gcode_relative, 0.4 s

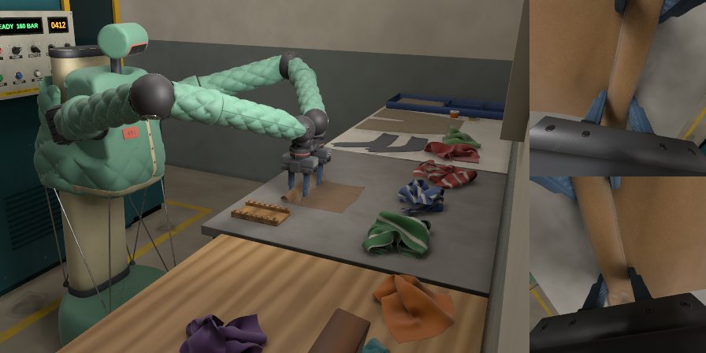R 798 55 818, 0 0 -100, 100 6 0, 38. L 790 180 818, 0 0 -100, -100 -6 0, 38. Base. Camera 1479 -1346 1393, -47 82 -32, 86 51 2

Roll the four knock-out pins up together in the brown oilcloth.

T1 G91 G1 X0.2 Y-0.4 Z0.5 A0.0 B0.0 C0.0 S32.7
T2 G91 G1 X0.2 Y-0.4 Z0.4 A0.0 B0.0 C0.0 S32.0
